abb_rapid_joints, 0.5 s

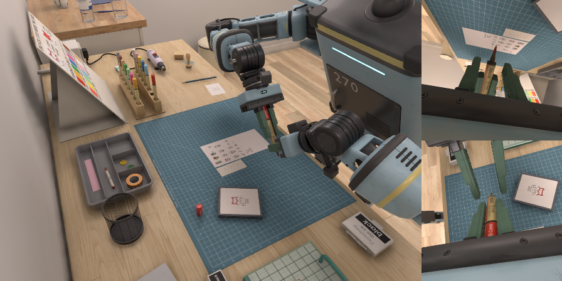R joints 103 40 -75 125 88 -57 170, 409 -6 160, 1 70 -72, 100 0 1, 15. L joints 97 46 -71 126 -91 58 164, 409 36 147, 1 -70 -71, 100 0 0, 36. Torso joints 362. Base. Camera 829 465 652, -34 -68 -65, -90 44 1
T_ROB_R: MoveAbsJ [102.7,40.4,-74.6,124.6,87.5,-56.9,170.3], vmax, fine, tool0;
T_ROB_R: g_MoveTo 14.9;
T_ROB_L: MoveAbsJ [97.0,45.6,-70.6,126.0,-90.9,57.6,164.5], vmax, fine, tool0;
T_ROB_L: g_MoveTo 36.3;
Set_torso [361.5];
Set_base [0.0,0.0,0.0];

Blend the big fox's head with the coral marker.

T_ROB_R: MoveAbsJ [115.8,22.7,-82.4,101.0,91.8,-76.6,158.5], vmax, fine, tool0;
T_ROB_R: g_MoveTo 0.0;
T_ROB_L: MoveAbsJ [105.9,54.3,-69.8,127.7,-93.6,71.0,166.4], vmax, fine, tool0;
Set_base [-0.2,-0.1,0.0];
